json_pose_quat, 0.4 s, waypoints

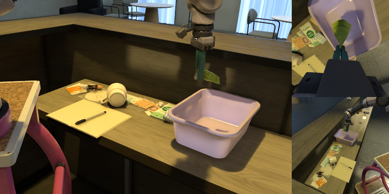R 844 213 237, 5 0 -100, 12 -99 0, 3. Camera 461 -627 539, 21 89 -40, 98 -21 4
{"arm": {"position": [0.844, 0.213, 0.237], "rotation": [0.001, -0.998, -0.062, -0.024], "gripper": 0.003}}

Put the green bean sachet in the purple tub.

{"arm": {"position": [0.881, 0.169, 0.163], "rotation": [0.000, -0.998, -0.060, -0.025], "gripper": 0.005}}
